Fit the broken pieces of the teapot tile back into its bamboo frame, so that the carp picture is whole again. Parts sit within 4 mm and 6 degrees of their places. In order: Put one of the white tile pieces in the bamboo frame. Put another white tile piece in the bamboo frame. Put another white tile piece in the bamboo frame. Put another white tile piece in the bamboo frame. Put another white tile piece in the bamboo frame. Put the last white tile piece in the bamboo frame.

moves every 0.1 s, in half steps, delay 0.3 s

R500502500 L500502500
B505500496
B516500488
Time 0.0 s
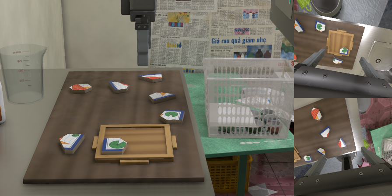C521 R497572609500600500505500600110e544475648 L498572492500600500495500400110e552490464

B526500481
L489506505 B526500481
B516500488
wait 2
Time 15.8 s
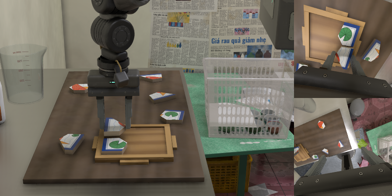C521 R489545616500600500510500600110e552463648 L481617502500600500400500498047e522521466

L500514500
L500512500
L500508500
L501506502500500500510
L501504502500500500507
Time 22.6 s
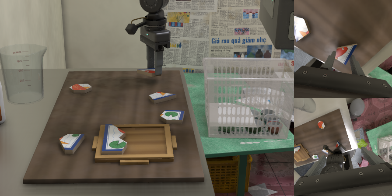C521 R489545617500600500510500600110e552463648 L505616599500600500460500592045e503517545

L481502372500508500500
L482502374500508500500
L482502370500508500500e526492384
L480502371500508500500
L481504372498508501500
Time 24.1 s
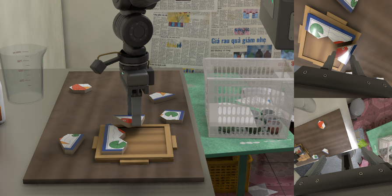C521 R489545616500600500510500600110e552463648 L491616510500600500479500598045e522521465

hold
L501500502500500500500
L501500502
hold
hold
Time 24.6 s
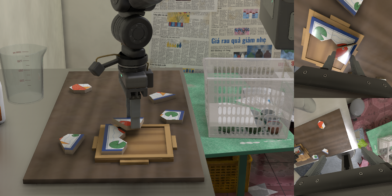C521 R489545616500600500510500600110e552463648 L491617508500600500480500598045e523521464

L498504501
L498506501
L499508503
L501510502
L500514500
L500516500
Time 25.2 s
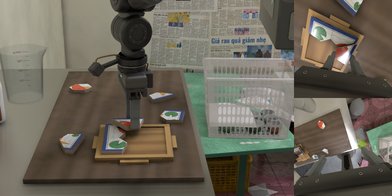C521 R489545616500600500510500600110e552463648 L491617508500600500480500598045e523522464

L500514500
L501512502
L499508503
L499504503500500500510
L500502500500500500506
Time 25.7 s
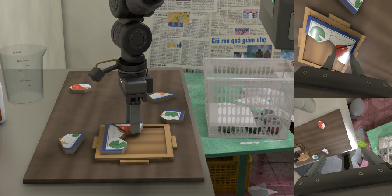C521 R489545616500600500510500600110e552463648 L491620508500600500480500598045e522523465

hold
hold
hold
hold
L502488506
L505472516500498500513
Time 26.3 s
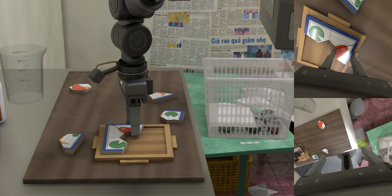C521 R489545616500600500510500600110e552463648 L491621509500600500480500598051e522524465

L512464542500492500500
L524468568500486500500
L530482597500482500500e462476560
L536496614500478500500
L538504625500476500500
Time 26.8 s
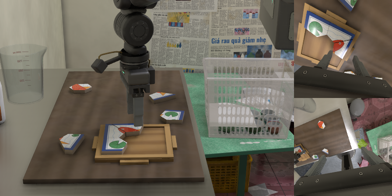C521 R489545616500600500510500600110e552463648 L493615514500600500476500597064e521521466

L541506625500474500500
L541508621500474500500e452498611
L538510616502476499500e461498614
L532510600502480499500
L527510580502484499500
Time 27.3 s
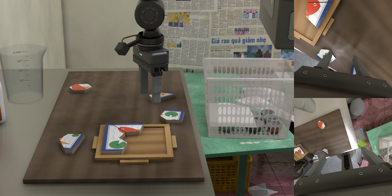C521 R489545616500600500510500600110e552463648 L502614544500600500457500590064e509519487

L518506555500488500500
L511504533
L507504515
hold
hold
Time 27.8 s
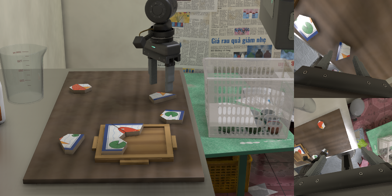C521 R489545617500600500510500600110e552463648 L509616565500600500444500583064e502520511

hold
hold
L500502500500498500500
hold
hold
L499508498
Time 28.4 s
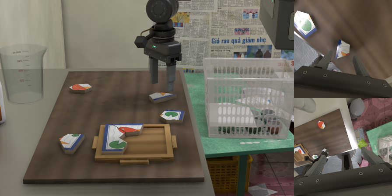C521 R489545616500600500510500600110e552463648 L510616566500600500444500583064e501520513

L499518498
L499526498500502500500
L499528498
L499524498
L500518500
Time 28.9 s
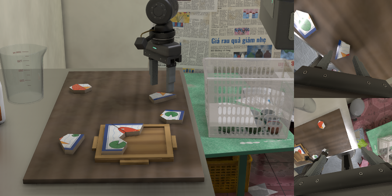C521 R489545616500600500510500600110e552463648 L509618566500600500443500582064e501521513

L500512500
L500508500
hold
hold
L500502500500500500460
